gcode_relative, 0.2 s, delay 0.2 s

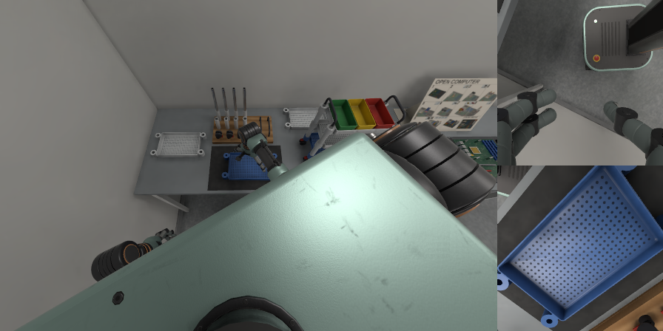R 434 -233 101, 0 -1 -100, 94 33 0, 126, tips 0 -93 133, 12 92 135, -12 92 135. L 235 215 186, 3 -16 -99, -99 10 -5, 50, tips 0 34 145, 12 -33 146, -12 -33 146. Base. Head -31 65. Camera 104 -31 866, 36 -22 -91, -51 -86 0

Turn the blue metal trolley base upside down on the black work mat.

T1 G91 G1 X0.0 Y-1.9 Z-12.6 A-0.2 B0.2 C-15.8 S126.1
T2 G91 G1 X0.0 Y0.0 Z0.0 A0.0 B0.0 C0.0 S50.1
